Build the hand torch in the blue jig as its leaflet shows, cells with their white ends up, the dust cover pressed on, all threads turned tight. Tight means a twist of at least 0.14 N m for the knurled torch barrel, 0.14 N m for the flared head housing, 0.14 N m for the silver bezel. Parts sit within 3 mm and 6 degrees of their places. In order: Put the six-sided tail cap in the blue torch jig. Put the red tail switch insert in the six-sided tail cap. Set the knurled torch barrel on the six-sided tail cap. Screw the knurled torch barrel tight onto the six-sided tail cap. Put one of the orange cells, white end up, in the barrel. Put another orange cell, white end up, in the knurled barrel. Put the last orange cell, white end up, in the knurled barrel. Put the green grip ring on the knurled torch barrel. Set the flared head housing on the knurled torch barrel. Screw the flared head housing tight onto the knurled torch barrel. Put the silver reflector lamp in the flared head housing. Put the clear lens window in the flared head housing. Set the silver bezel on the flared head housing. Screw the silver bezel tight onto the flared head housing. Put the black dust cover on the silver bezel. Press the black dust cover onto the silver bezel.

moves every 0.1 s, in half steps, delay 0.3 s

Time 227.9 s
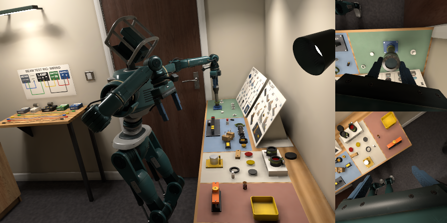C519 R489591496524596487452500412110e421572465 L571634735500600500551500586045e497580719

L498500499500602503500
L498500499499602504500
L497500500499596504500
L496500502500584503500
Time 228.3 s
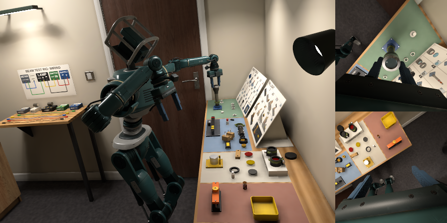C519 R489591496524596487452500412110e421572465 L571634735501600500596499527045e497579720

L496500502500568503500
L497500500500554503500
L497500500502540501500
L497500500502530501500
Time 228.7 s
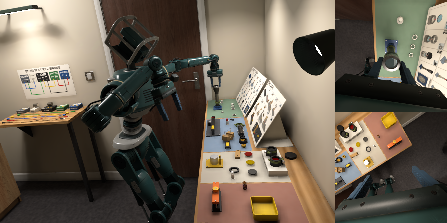C519 R489591496524596487452500412110e421572465 L571634735501600499592499461045e497580719

L497500500502518501500
L498500499502510501500
L500500500500498500500
hold
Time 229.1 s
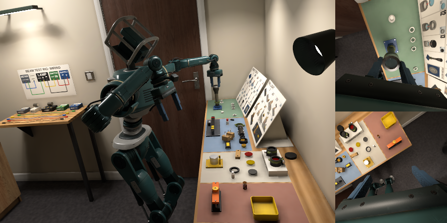C519 R489591496524596487452500412110e421572465 L571634735500600499579499439046e497579720

hold
hold
hold
L500500500500500500512
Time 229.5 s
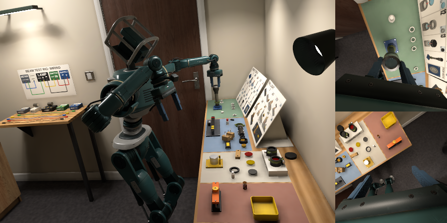C519 R489591496524596487452500412110e421572465 L571634735500600499579499439046e497579720

hold
hold
hold
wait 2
L500480500500500500516
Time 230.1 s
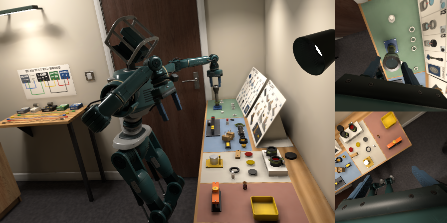C519 R489591496524596487452500412110e421572465 L571634735500600499579499439058e497579719

L498462499
L493458489500502500500
L486466473502504501500
L475476450502506501500
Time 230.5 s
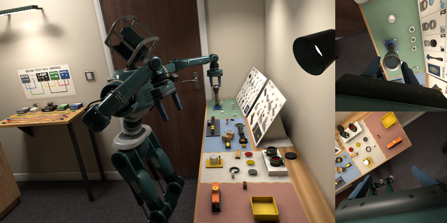C519 R489591496524596487452500412110e421572465 L571632735500600499579499439058e497579719

L465486431500510500500
L458498423498510499500
L458510425497508500500
L468518442499508502500
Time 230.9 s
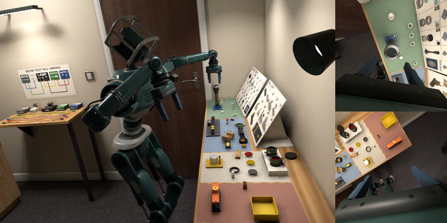C519 R489591496524596487452500413110e421572465 L568625729500600500577500437074e493574721

L481520463
L491514482
L497506495
hold
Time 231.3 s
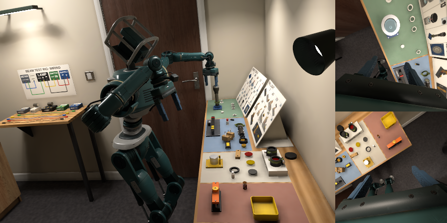C519 R489591496524596487452500413110e421572465 L560626714500600500573500431074e485564722

L500500500500502500500
hold
hold
hold
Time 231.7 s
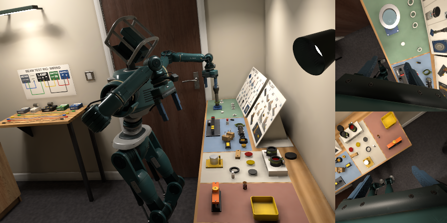C519 R489591496524596487452500412110e421572465 L559628712500600500572500431074e485564722

B501499495
B504497485
B506495474
B509493464
B511492455
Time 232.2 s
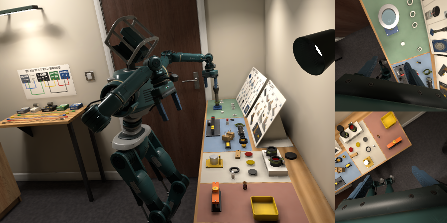C519 R488591496524596487451500413110e420572465 L559628711500600500571500430074e485564722

B512490447
B514488439
B516487432
B517486428
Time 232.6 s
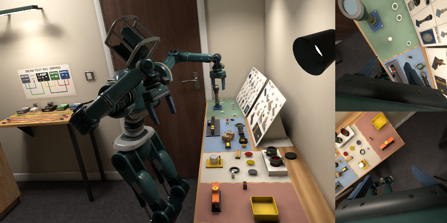C519 R479591486522596484442500418110e409572463 L572628694500600500564500423074e500564712

B517485424
B517485422
B518485421
B518485422
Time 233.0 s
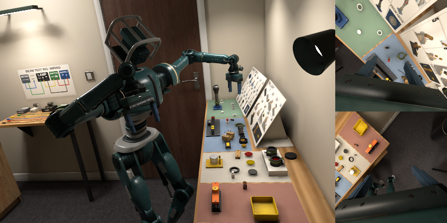C519 R460591471519596480427500431110e385572463 L592628656500600500547500412074e525564688

B518485424
B517486427
B515487432
B514488438
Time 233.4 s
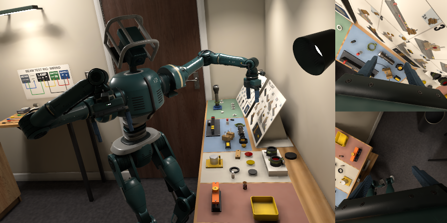C519 R433591459514596476413500451110e359572469 L606628607500600500525500403074e548564655

B512490446
B511492455
B509493464
B506495473
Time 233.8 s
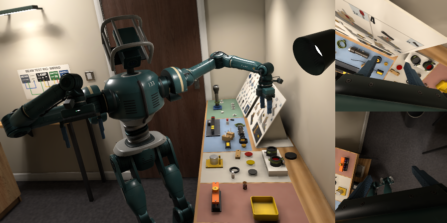C519 R407591454508596474405500470110e337572479 L607628563500600500504500400074e561564621

B503497484
hold
hold
hold
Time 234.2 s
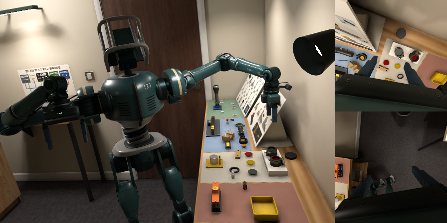C519 R393591454505596473402500481110e326572486 L604628538500600500492500400074e565564602

hold
hold
L511478496500498497500
L524460494500494494500
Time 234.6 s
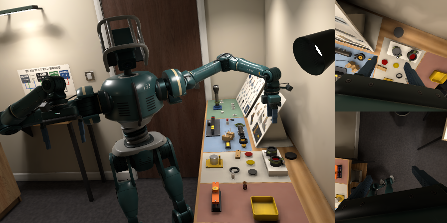C519 R392591454505596473402500482110e325572487 L604628537500600500492500400074e565564601

L537470487500492494500
L551496480501492493500
L559534480501492490500
L558566481499490489500
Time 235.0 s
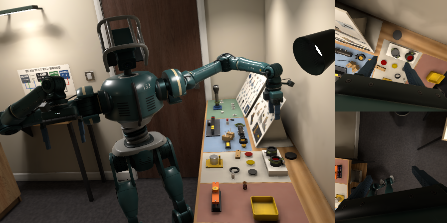C519 R392591454505596473402500482110e325572487 L607623536503600500494500400074e565564600

L547586485500488487500
L536598489500488487500
L525604492500488487500
L518604494501488490500
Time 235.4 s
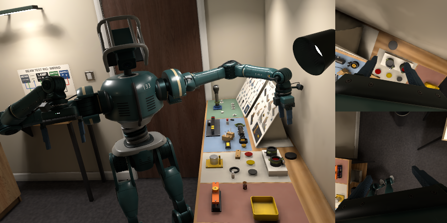C519 R392591454505596473402500482110e325572487 L619632531509600500502500400074e569573593

L513606498500488494500
L508604499500488497500
L503588500498490499500
L500566500498494499500
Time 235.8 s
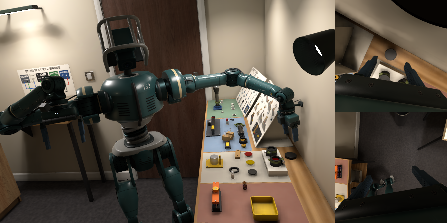C519 R392591454505596473402500482110e325572487 L624654530516599502511501401074e571582588

L500534500
L500512500500498500500
hold
hold
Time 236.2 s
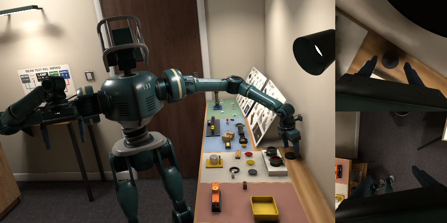C519 R392591454505596473402500482110e325572487 L625671530517599503517500401074e571592584

L496508499
L493520499
L494524500
L497520500
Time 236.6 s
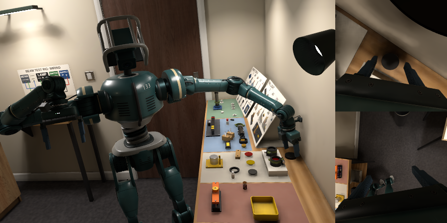C519 R392591454505596473402500482110e325572487 L625672530517599503518500402074e571593583

L498512499
hold
hold
L500500500501500498473
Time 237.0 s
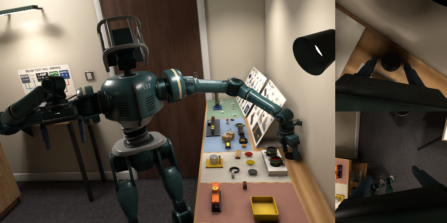C519 R392591454505596473402500482110e325572487 L624677530517599503518500402074e571594583

hold
L500500500500500500500
hold
hold
hold
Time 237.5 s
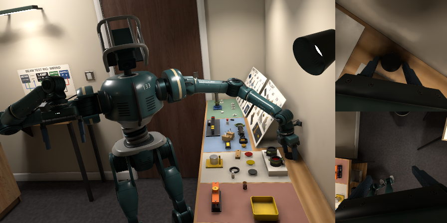C519 R392591454505596473402500482110e325572487 L624677530517598504518500402061e570595582

L500500500500500500494
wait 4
L500468500500502500500
L499432502500506500500
L493406505499510502500
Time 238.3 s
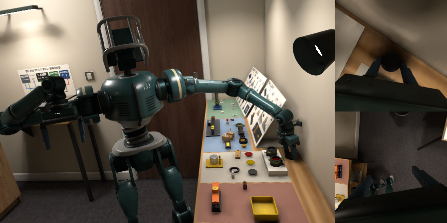C519 R392591454505596473402500482110e325572487 L624677530517598503518500402051e570595583

L487396510499510502500
L481392513500510500500
L476394516502512501500
L471396522502512501500
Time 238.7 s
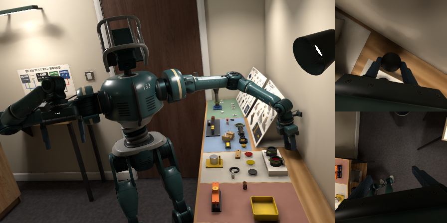C519 R392591454505596473402500482110e325572487 L623661530517598502513500401051e571587586

L464400527500512500500e474422543
L456406533500510500500
L453416536500510503500
L459444533500508503500
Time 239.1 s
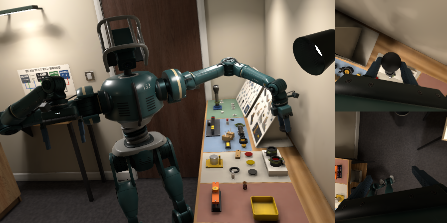C519 R392591454505596473402500482110e325572487 L617638534518598501504500400051e568569594

L469472524500506503500
L484490513
hold
L500500500
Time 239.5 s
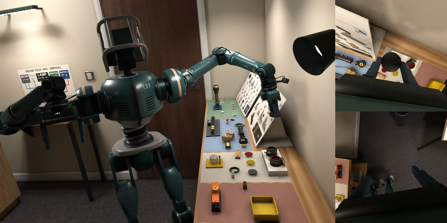C519 R392591454505596473402500482110e325572487 L608623541518598499497500400051e560554604

hold
B500500501
B498501506
B495504515
B492506525
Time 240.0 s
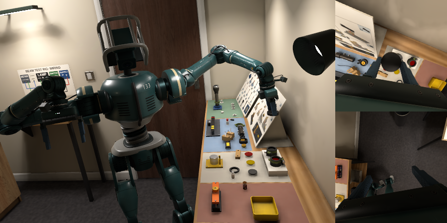C519 R392591454505596473402500482110e325572487 L607622542517599499496500400051e559553606

B489508536
B486510546
B484512554
B481513561
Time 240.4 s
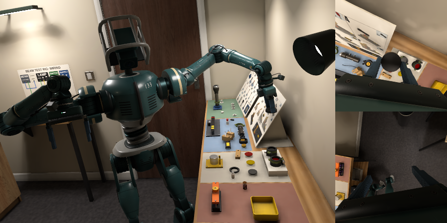C519 R399591455506596473403500477110e329572485 L609622555517599500502500400051e558553613

B479514568
B478516573
B477516576
B476516578
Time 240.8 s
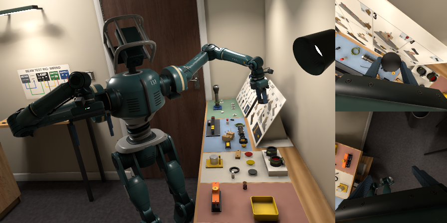C519 R421591459511596475408500460110e345572477 L610622593517599503519500402051e551553640

B475517579
L497498500501500498500 B476517578
L500500500 B477516575
B478515572
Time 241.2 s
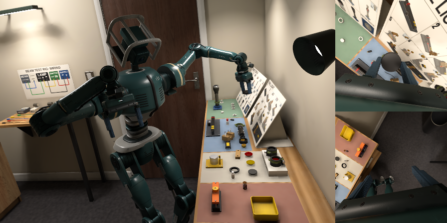C519 R449591470516596478420500440110e370572470 L601622645515599507541500409051e533553676

B479514566
B482513560
B484511552
B487509544
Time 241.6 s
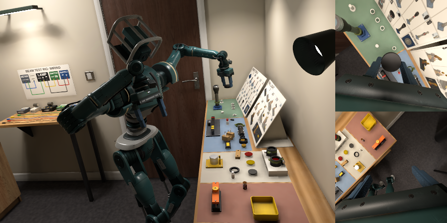C519 R472591487521596482436500424110e397572469 L582622692514598511561500421051e507552707

B490507534
B493505523
B496503513
hold
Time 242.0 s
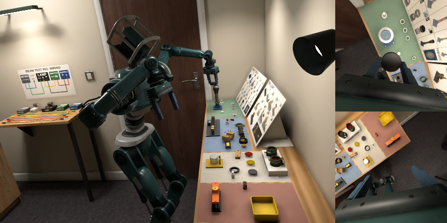C519 R486591501523596486448500415110e415572472 L563622720512598512572500431051e485552725

hold
hold
hold
hold
